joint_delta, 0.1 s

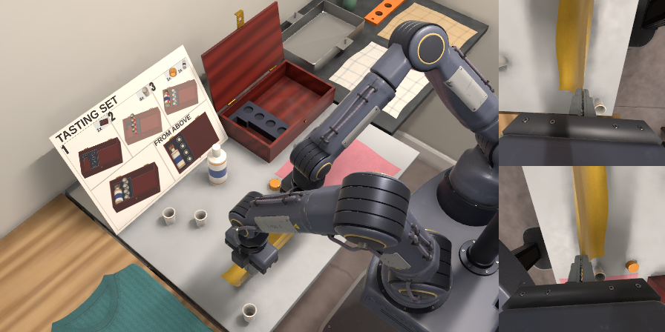R joints -38 60 22 86 -37 59 -9, 344 177 86, 0 0 -100, 100 -4 0, 2. L joints 28 15 6 118 -30 43 -93, 352 357 86, 0 0 -100, -100 4 0, 2. Torso joints 497. Base. Camera 23 764 1149, 39 -47 -80, -76 -64 1

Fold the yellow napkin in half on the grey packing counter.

R475525482550483432554503 L520520468564453410517498 B500500500
